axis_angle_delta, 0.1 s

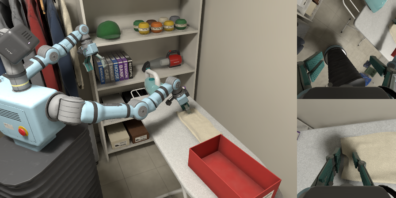R 582 -521 909, 43 -25 -87, -72 -67 -16, 35. L 520 17 1100, -8 -34 -94, -12 -93 35, 120. Camera -481 -766 1624, 78 36 -52, 40 -92 -3

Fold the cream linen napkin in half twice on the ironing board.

right position: 0.2 0.2 0.5; rotation: 0.84 0.54 0.08 0.2; gripper: 4.0
